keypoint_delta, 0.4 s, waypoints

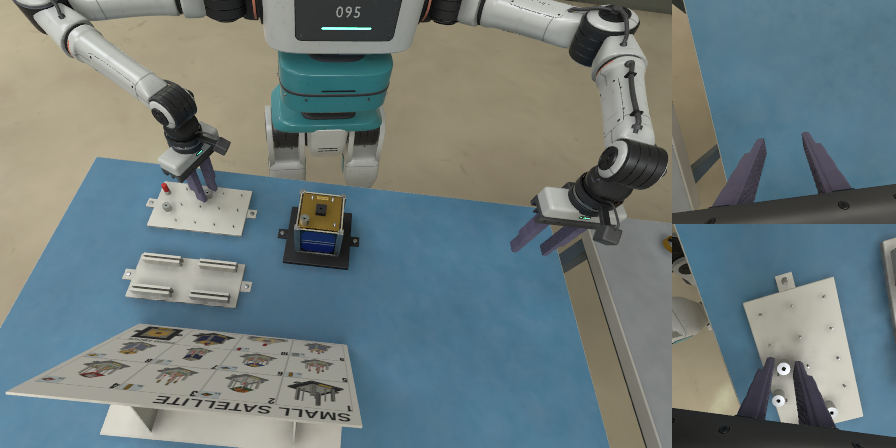R -254 723 508, 0 100 0, -48 0 -88, 27. L 451 615 332, 0 100 0, -100 0 8, 52. Base. Camera 1603, 7 86 51, 100 -8 0

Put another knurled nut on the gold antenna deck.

R500500500487500476513500524 L500500500 B500500500
